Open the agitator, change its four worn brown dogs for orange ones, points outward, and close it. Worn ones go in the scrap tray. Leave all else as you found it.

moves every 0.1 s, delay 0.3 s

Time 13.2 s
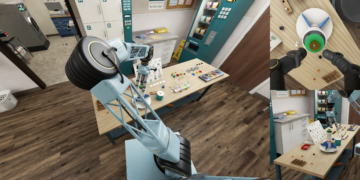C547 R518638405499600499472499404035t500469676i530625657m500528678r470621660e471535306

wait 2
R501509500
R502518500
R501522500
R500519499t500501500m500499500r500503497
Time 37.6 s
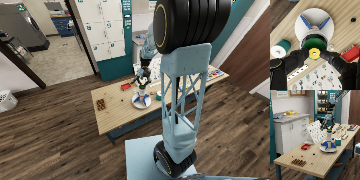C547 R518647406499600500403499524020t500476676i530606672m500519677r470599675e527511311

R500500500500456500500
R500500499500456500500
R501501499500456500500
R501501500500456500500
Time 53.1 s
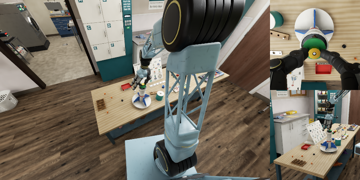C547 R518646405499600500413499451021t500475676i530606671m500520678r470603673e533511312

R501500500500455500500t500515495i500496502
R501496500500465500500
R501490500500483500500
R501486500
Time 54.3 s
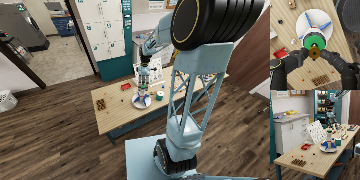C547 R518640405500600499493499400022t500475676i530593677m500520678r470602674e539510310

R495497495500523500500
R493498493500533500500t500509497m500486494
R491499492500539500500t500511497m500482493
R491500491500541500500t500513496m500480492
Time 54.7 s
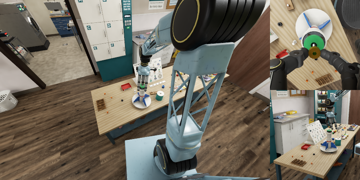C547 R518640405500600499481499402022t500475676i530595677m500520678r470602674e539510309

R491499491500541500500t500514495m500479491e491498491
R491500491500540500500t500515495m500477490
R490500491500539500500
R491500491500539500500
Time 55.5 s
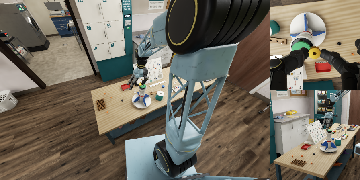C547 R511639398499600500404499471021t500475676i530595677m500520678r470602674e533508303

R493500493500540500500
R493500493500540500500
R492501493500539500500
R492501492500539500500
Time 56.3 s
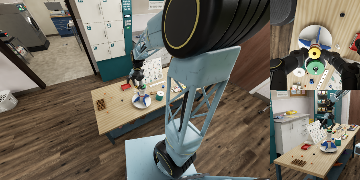C547 R503640390500600501443499582021t500475676i530595677m500520678r470602674e530507297

R492501492500540500500
R492501493500539500500e492500494
R492500493500539500500
R493501493499539500500
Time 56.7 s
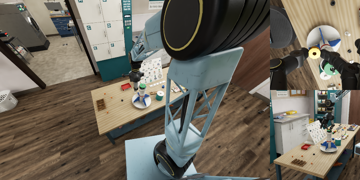C547 R500640387500600501498499600021t500475676i530595677m500520678r470602674e529506295

R494501494499540500500
R494502494500541500500
R492503492500540500500
R490505491500539500500
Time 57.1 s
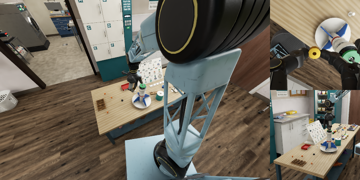C547 R497641384500600501546499589021t500475676i530595677m500520678r470602674e527506293

R489515490500539500500
R489534489500540500500
R489551490500541500500
R490560492500542500500
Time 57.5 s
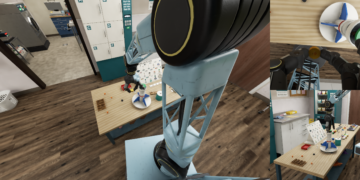C547 R493643381501600500591499541021t500475676i530595677m500520678r470602674e525506292

R490562492500542500500
R491562491500542500500
R492562492501542500500
R492561492501542500500
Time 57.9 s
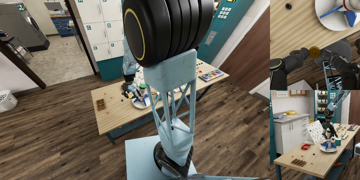C547 R488665376501600499598499481021t500475676i530595677m500520678r470601674e512511298

R493559493501535500500
R496555496500522501500
R498547498500510501500
R500536499
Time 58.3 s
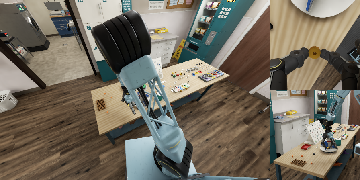C547 R485688373501600499574499433021t500475676i530595677m500520678r470601674e492523310

R499525499
R499514500
R500508501t500508497m500487495r500504498
R500506500t500501500m500499500r500501500
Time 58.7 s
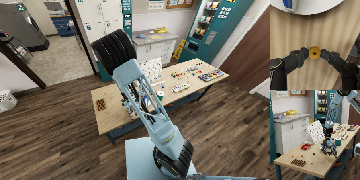C547 R484710372501600499558499418021t500475676i530595677m500520678r470601674e484535323

R500505500t500499500m500501500
R501504499500501500500
Rt500498501
Rt500497501m500501500
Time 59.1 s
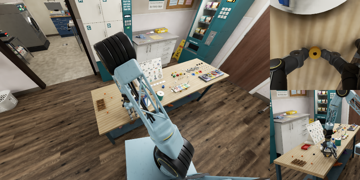C547 R484713372500600499558499419022t500476676i530595677m500521678r470603673e483537327

Rt500494501i500505497m500505500r500506497
Rt500489500i500517491m500510500r500509495
Rt500486500i500520488m500512500r500513491
Rt500485501i500519487m500512501r500516488
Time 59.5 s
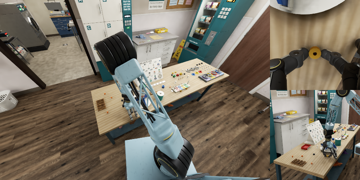C547 R484713372500600500558500418024t500475676i530595677m500522678r470600675e484537328

Rt500487501i500513490m500511501r500511492
R500502500t500489501i500510492r500509493
R500500500t500499501i500507494m500503501r500511491
R500493500500499500500t500505500i500502499m500493499r500506494
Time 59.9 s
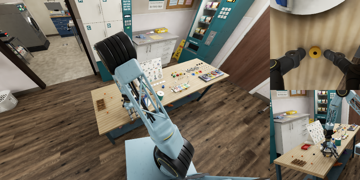C547 R484713372500600500557500418041t500466675i530615664m500531677r470612667e484537328

R500480500t500513498i500495505m500483496r500499500
R500467500t500510498i500494505m500485496r500497503
R501459501t500499500i500497502m500501500r500500501
R506454505499497499500t500485502i500504496m500520504r500504497
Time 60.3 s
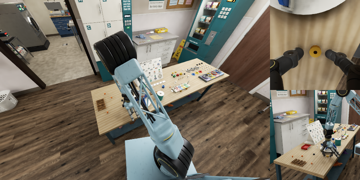C547 R484711372500600500558500419043t500464675i530624658m500531677r470622659e484537326

R513449511499493499500t500481502i500507494m500526504r500504496
R518446517500490500500m500519502
R523445522500488500500r500503497
R526446525500486499500r500505496
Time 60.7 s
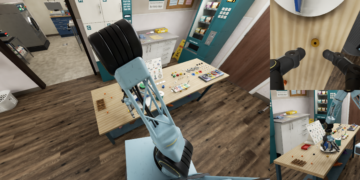C547 R486693373500600499561499421046t500463675i530621660m500532677r470622660e488527314

R528447527500485499500
R530449527499485499500r500503497
R532449529499485500500
R533454531500483500500
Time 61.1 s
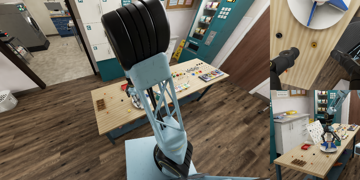C547 R494673381500600500572500431070t500452676i530625657m500546678r470622659e501517305

R536461534500481500500
R535472533500482499500
R528485526500486499500
R518494516500490500500
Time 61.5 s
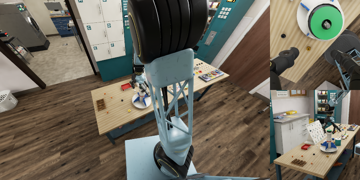C547 R508650395500600500588500453071t500452676i530625657m500546678r470625657e513512303

R509498509
R504499505501498500500
hold
hold
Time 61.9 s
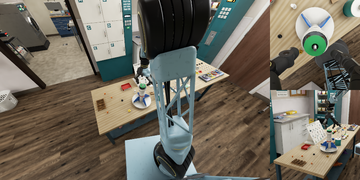C547 R519644405500600499595499470071t500452676i530625657m500546678r470625656e517512307

hold
R499508499500501498500t500501500m500499500
R499516499499501498500t500503500i500499501m500496500r500499501
R499520500499500498500t500501500i500501500m500499500
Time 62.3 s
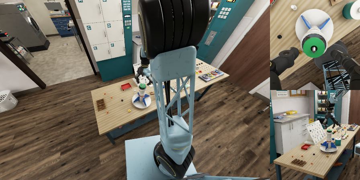C547 R519644406500600500596500471071t500452676i530625657m500546678r470625656e518512308

R501518500t500504500m500496500
R500510499t500505500m500495500
R500503499
Rt500505500m500495500r500501499
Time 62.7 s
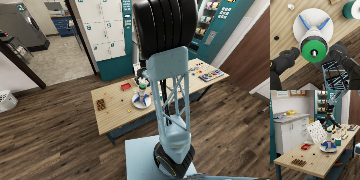C547 R519650405503600499595497470067t500453676i530625657m500544678r470624657e515514311

Rt500505500m500495500
R500500500t500505500m500495500
Rt500499500m500495500
Rt500502499m500496499r500499501
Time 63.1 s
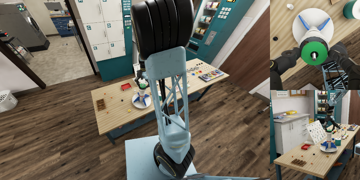C547 R519652405503600499595497470057t500458676i530624657m500539678r470624657e514515312

Rt500507498i500498502m500490497r500495504
Rt500513498i500494505m500484496r500493506
Rt500513497i500490508m500483495r500493506
R500499500t500513498i500491507m500482496r500492506
R500492500i500492506r500492506
R500485500i500492505r500492506
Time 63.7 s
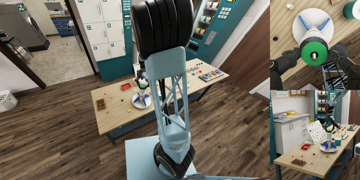C547 R519652405503600499595497470052t500459676i530622659m500535678r470621660e514515312

R500482499i500492505r500492505
R499482499i500492505r500492505
R495480496500503500500i500492505r500492505
R489481490500507500500i500492504r500492505
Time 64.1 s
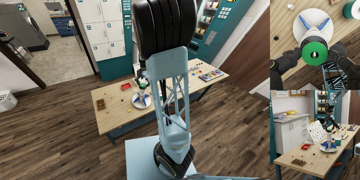C547 R519649405503600499596497471052t500460676i530611668m500536678r470612667e515514310

R476496477500513500500
R466517468500518500500
R464536468500518500500i500496502
R469548472500516500500
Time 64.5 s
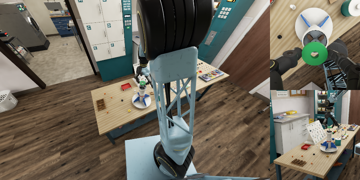C547 R517642404503600499595497468052t500461676i530603673m500536678r470604672e517511305

R473553475499515500500
R473553475499514501500
R474553475500514501500
R475553476501514500500
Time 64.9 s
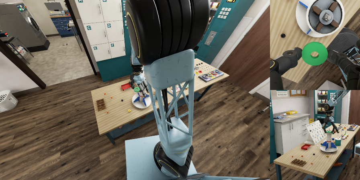C547 R503654390503600499583497444052t500461676i530596676m500536678r470599675e511512301

R476553478500513500500
R478551480500511501500
R484540485500508501500
R490527490500505501500
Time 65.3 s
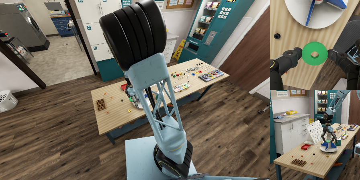C547 R493674381502600498570497429052t500461676i530595676m500536678r470599675e497519307

R494514495500503501500
R498506498
hold
R500500499500500500500
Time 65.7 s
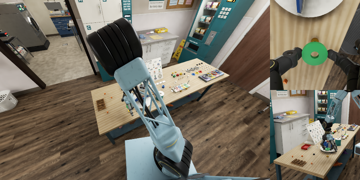C547 R485694373502600497559497419051t500461676i530595676m500536678r470599675e487527313

R500500500
hold
hold
hold
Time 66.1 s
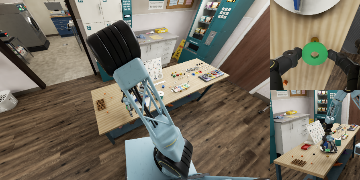C547 R484696372502600498558497418051t500461676i530595676m500536678r470599675e486528314

R500512500
R501525500
R501533500
R501532500
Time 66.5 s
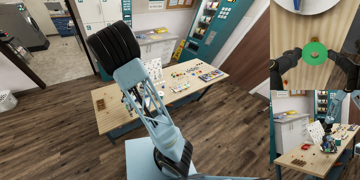C547 R484696372502600498558497418051t500461676i530595676m500536678r470599675e486528314

R500525500
R500517501
R500508500
hold
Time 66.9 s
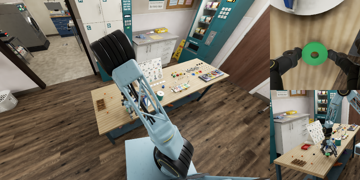C547 R484709372502600497557497418051t500461676i530595676m500536678r470599675e483535323

hold
hold
Rt500506499m500491498
R500500500500499500500t500499500m500499500
Rm500501500
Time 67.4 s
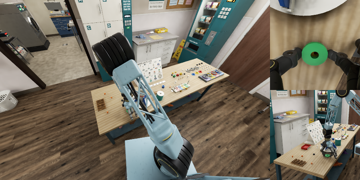C547 R484712372502600497557497418051t500461676i530595676m500536678r470599675e482538327

Rt500499500
Rm500501500
Rt500499500
Rt500495500i500502499m500505500r500502499
R500499500t500490500i500515492m500510500r500513492
R500493500i500517491m500510500r500519488
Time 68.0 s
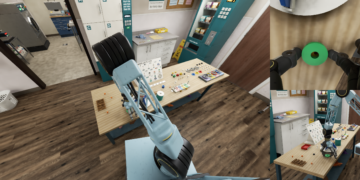C547 R484712372502600497558497419056t500459676i530595676m500538678r470599675e482538327

R500486500t500495500i500516490m500506500r500518487
R500478499i500513491r500511491
R501472500t500502500i500514489m500498500r500508493
R503465502t500506500m500494500
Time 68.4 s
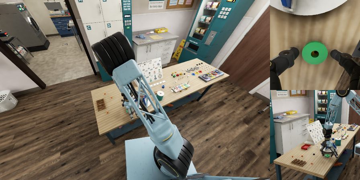C547 R484711372502600497558497419072t500451676i530610669m500547678r470614666e482537326

R506459504501501500500t500509500m500491500
R512453510t500511500m500489500
R518449515501502501500t500512500m500488500
R522448520t500512500m500488500
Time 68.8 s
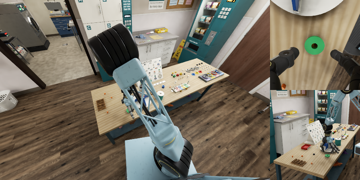C547 R485698373501600498558497419068t500453676i530623659m500544678r470621660e485530317

R525449522500503500500t500512500m500488500
R526451523t500512500m500488500
R527452524500503499500t500502500m500498500
R528452524500503499500t500505499i500499500m500492498r500501499
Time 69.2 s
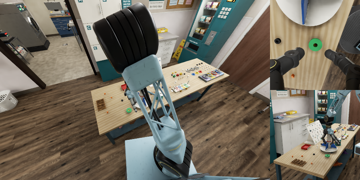C547 R492676380500600500556500417041t500466676i530623658m500531678r470622659e495520306

R527452525500503500500t500502500i500501499m500498500r500502498
R528453526500503500500t500505500i500502498m500496500
R531457528499503499500t500502500m500501500
R536470532499503499500t500504499i500502498m500493498r500502498
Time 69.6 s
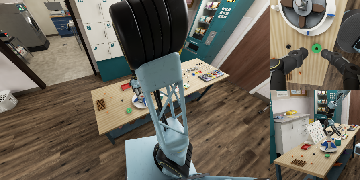C547 R503656390500600500552500415025t500473676i530621660m500522677r470622659e506514301

R536485534500503500500t500501500i500503497m500499500r500503497
R527501526500503500500t500502500m500498500
R515511513t500506498i500501499m500493498r500500499
R506511505501501499500t500500501i500504496m500501500r500504497
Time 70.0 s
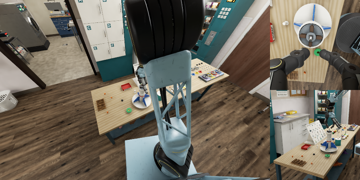C547 R517640402500600499549499413018t500477675i530621660m500518677r470621660e512512302

R502506502t500500501i500505496m500503501
Rm500505502r500505496
Rr500504496
hold
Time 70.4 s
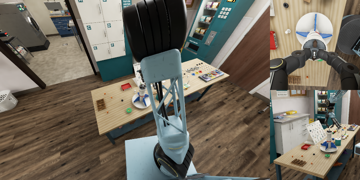C547 R523643407501600499546499411013t500479675i530620661m500516676r470620661e511515309

hold
R501508500500501500500r500501499
R501516500500503500500
R501519500
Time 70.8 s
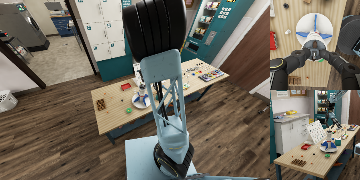C547 R523643407501600499546499411018t500478676i530625657m500519678r470624657e510515309

R501517499
R501515499500501500500
R500513500t500503500m500498500
R500507500t500506500m500495500
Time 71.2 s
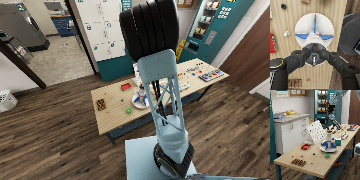C547 R523649407501600499544499410018t500478676i530625657m500519678r470625657e509517312

hold
Rt500504500m500495500
R500506498t500504500m500495500
Rt500504500m500495500
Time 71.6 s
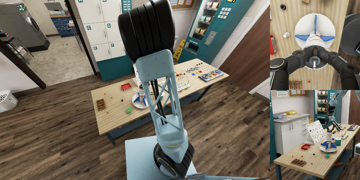C547 R523652408501600500543500410013t500481676i530625657m500518678r470625657e507518314

Rt500501500i500499500m500498499
Rt500503499i500497503m500493497r500497503
Rt500506498i500493506m500489495r500493506
Rt500507497i500493506m500489495r500493506
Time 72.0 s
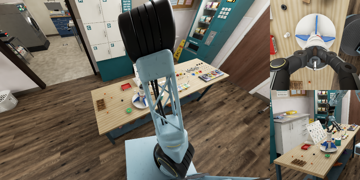C547 R523652408500600501543501410007t500483676i530625657m500514679r470625657e508518314

Ri500492506r500492506
Rt500507498i500492506r500492506
Ri500492506r500492506
Ri500492505r500492505
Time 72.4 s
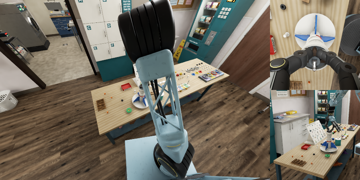C547 R523653408501600500543500410005t500484675i530618662m500512677r470619662e507518314

Ri500492505r500492505
R501500499i500492505r500492505
R501489499i500492505r500492505
R500476500500499500500i500493504r500492504
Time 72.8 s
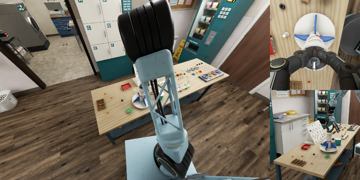C547 R523653408500600500543499410005t500484675i530610668m500512677r470610668e507518314

R497467503500495500500
R493469507500488500500
R489480511499474500500t500507497i500498501r500496502
R487491513499461500500
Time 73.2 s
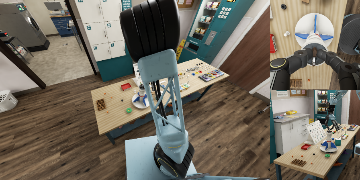C547 R523647407500600500544499410005t500484675i530600674m500512677r470599674e509516312

R484500516500455499500
R481506518500453500500
R481510518500452500500
R483514518500452500500
